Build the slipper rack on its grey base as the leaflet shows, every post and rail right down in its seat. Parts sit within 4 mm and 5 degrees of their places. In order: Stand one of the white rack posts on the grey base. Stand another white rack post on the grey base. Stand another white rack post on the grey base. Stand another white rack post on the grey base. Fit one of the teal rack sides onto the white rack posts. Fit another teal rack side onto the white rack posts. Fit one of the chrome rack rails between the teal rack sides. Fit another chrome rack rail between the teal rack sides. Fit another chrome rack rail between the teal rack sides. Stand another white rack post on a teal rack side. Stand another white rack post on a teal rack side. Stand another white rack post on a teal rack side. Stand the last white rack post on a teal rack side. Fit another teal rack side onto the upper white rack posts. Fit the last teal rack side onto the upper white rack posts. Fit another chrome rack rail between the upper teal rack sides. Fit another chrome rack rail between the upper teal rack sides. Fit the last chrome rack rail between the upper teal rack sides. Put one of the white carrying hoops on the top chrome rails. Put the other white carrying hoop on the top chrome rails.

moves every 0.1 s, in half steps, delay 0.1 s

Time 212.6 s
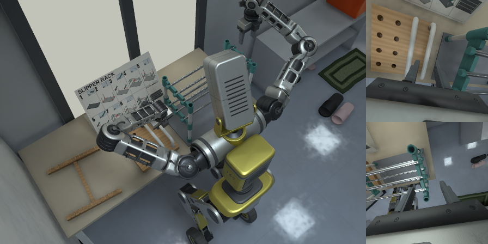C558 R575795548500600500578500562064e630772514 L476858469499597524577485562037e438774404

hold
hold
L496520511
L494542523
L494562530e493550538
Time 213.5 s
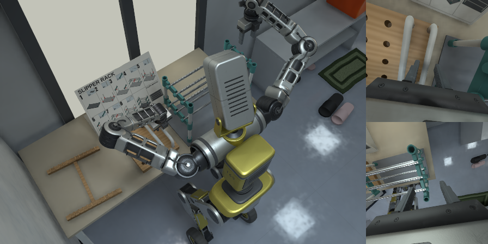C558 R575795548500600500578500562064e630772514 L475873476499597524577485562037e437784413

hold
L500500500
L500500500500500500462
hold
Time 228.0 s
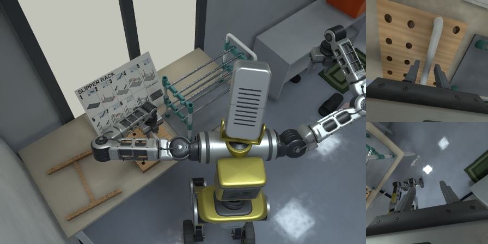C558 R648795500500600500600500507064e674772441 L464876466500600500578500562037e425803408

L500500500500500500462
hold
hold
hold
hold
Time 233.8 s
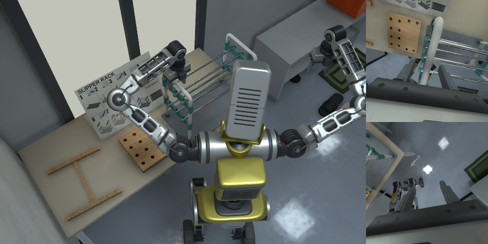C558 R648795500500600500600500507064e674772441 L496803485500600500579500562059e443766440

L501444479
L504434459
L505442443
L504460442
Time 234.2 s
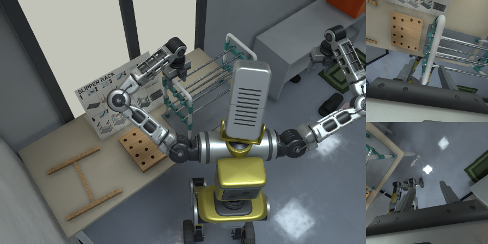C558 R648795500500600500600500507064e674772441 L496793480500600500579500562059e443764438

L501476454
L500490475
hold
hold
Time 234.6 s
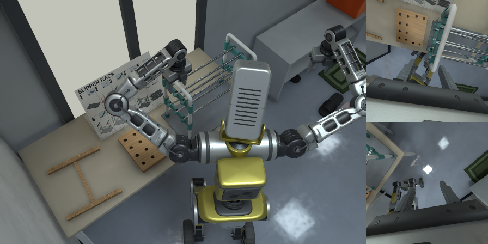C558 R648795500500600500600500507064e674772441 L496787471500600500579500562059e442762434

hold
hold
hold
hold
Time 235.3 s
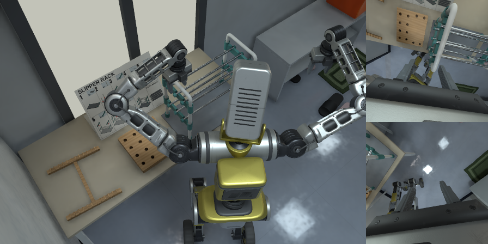C558 R648795500500600500600500507064e674772441 L497787471500600500579500562059e442762434

done
